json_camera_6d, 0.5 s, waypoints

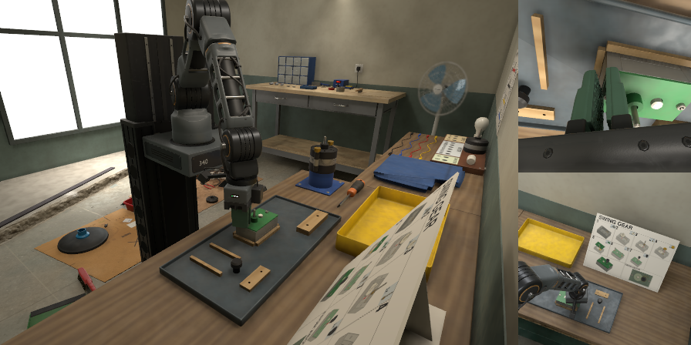R -42 114 718, -2 93 37, 23 -35 91, 8. Base. Camera 432, 2 -93 -37
{"arm": {"position": [-0.042, 0.114, 0.718], "rotation": [-0.972, -0.106, 0.208, 0.233, -0.350, 0.907], "gripper": 0.008}, "base": [0.000, 0.000, 0.000]}

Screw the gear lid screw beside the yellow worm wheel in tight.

{"arm": {"position": [-0.042, 0.116, 0.711], "rotation": [-0.963, 0.079, -0.257, -0.268, -0.356, 0.895], "gripper": 0.023}, "base": [0.000, 0.000, 0.000]}
